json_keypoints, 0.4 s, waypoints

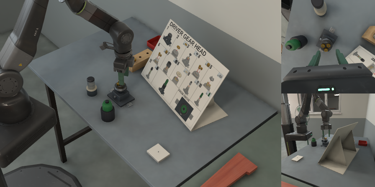R 456 -258 895, 0 0 -100, 95 31 0, 52. Base. Camera -607 -1080 2022, 61 42 -67, 57 -82 0
{"arm": {"points": [455.4, -258.0, 1015.1, 421.8, -269.5, 895.0, 490.0, -247.3, 895.2]}, "base": [0.0, 0.0, 0.000]}

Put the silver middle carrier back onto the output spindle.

{"arm": {"points": [535.0, -215.2, 1025.1, 508.9, -239.4, 905.1, 562.4, -191.6, 905.2]}, "base": [-0.2, 0.0, -0.001]}
